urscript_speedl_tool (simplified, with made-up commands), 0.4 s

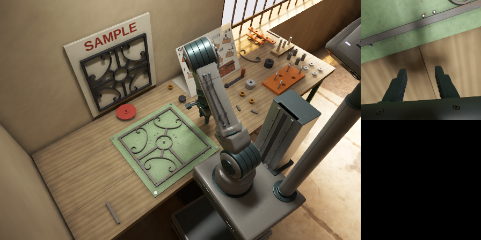R 129 1066 842, 5 100 3, -44 -1 90, 44. Base. Camera 1134, 0 79 61, 100 0 0

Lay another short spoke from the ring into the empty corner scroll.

speedl(in_tool([-0.267, -0.025, 0.017, 0.07, -0.07, 0.84]), a=5)
rq_move(153)
set_base([0.000, 0.000, 0.000])
